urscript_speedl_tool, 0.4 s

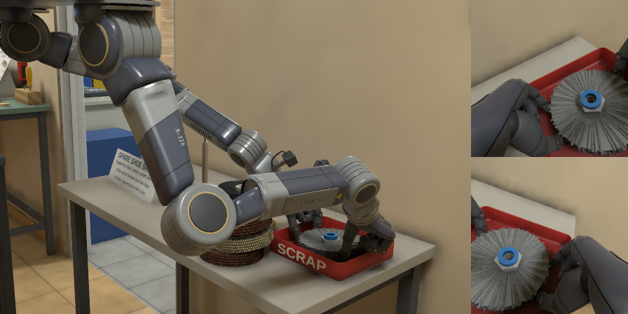R 253 443 1018, -20 94 27, 81 0 58, 23, tips 12 20 124, 14 74 125, 7 43 73, -10 40 65, -21 39 59. L 171 445 1132, 20 94 -27, -81 0 -59, 23, tips 14 -21 124, 14 -75 125, 7 -43 73, -10 -40 65, -21 -39 58. Base. Camera 473, 0 23 97, 100 -2 0

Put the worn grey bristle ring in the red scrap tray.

speedl(in_tool([-0.006, 0.000, 0.010, 0.00, 0.00, 0.00]), a=5) # right
rq_move(201) # right
set_thumb([0.000, 0.000, 0.000]) # right
set_index([0.000, 0.000, 0.000]) # right
set_middle([0.000, 0.000, 0.000]) # right
set_ring([0.000, 0.000, 0.000]) # right
set_little([0.000, 0.000, 0.000]) # right
speedl(in_tool([-0.008, 0.000, 0.008, 0.00, 0.00, 0.00]), a=5) # left
rq_move(200) # left
set_thumb([0.000, 0.000, 0.000]) # left
set_index([0.000, 0.000, 0.000]) # left
set_middle([0.000, 0.000, 0.000]) # left
set_ring([0.000, 0.000, 0.000]) # left
set_little([0.000, 0.000, 0.000]) # left
set_base([0.000, 0.000, 0.000])
